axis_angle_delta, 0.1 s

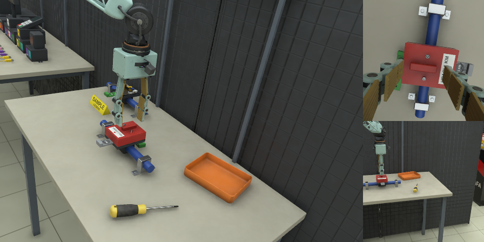R 896 -517 146, 0 0 -100, -100 1 0, 78. Base. Camera 367 -1287 651, 63 62 -47, 75 -65 16

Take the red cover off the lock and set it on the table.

position: 0.0 0.0 -1.4
